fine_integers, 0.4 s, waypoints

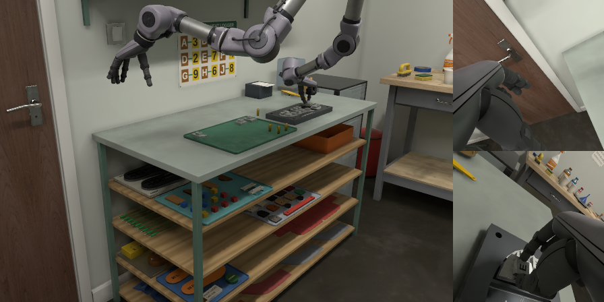R 290 -536 906, -12 -13 -98, -46 -87 17, 8, tips 14 29 124, 22 61 126, 5 45 62, -12 43 55, -28 40 50. L 592 424 1133, 0 0 -100, -100 0 0, 96, tips 15 12 123, 26 -105 124, 5 -106 125, -16 -106 122, -40 -102 103. Base. Camera -267 1466 1389, 42 -84 -35, -89 -45 1
28990,-53628,90577,28900,-7251,-1254,847,1425,2928,12434,2165,6078,12605,500,4473,6247,-1181,4321,5533,-2782,4044,5038,59249,42443,113270,22213,-22215,0,9600,1505,1200,12308,2592,-10544,12443,500,-10621,12530,-1612,-10634,12168,-3973,-10203,10318,0,0,0

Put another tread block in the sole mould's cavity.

28991,-53725,90071,28885,-7318,-1257,0,1606,3819,12212,2075,5109,12258,500,4475,6239,-1171,4325,5525,-2750,4006,5077,59250,42465,113285,22210,-22219,-5,9600,1500,1194,12310,2592,-10540,12445,500,-10616,12531,-1612,-10633,12168,-3972,-10201,10319,-11,7,1
